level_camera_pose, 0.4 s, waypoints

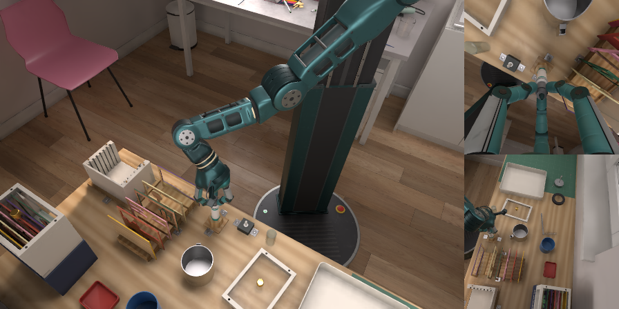R -55 818 537, 0 100 0, -87 0 50, 17, tips 0 -17 152, 15 9 152, -14 8 152. Base. Camera 959, 0 76 65, 100 0 0
R486704384500600500413500550017t500500500i500500500m500500500 B500500500

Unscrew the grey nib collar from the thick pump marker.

R486704384499600500428499570024t500496499i504502500m496502500
